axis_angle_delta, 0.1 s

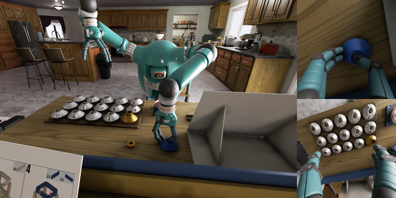R 492 -231 308, 0 0 -100, 0 100 0, 126, tips 0 -75 146, 12 74 147, -12 74 147. L 646 178 11, 0 -1 -100, 30 95 -1, 16, tips 0 17 145, 12 -16 146, -12 -16 147. Base. Camera 1119 260 423, -86 -28 -42, -31 95 0

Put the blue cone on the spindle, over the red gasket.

left position: 0.0 0.0 1.5; rotation: 0.16 0.03 -0.99 0.3; gripper: 0.2; thumb: 0.0 -0.9 -0.3; index: 0.0 0.7 -0.2; middle: 0.0 0.9 -0.4
